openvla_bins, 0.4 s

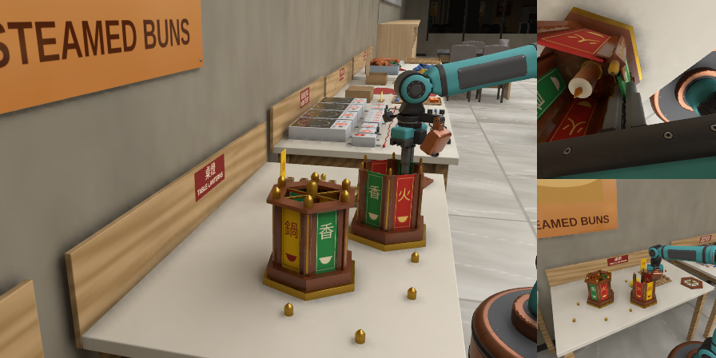R 381 -28 1468, 1 96 29, 72 -21 66, 2. Camera 580, 0 -96 -29

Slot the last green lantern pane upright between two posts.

128 129 129 128 128 128 47
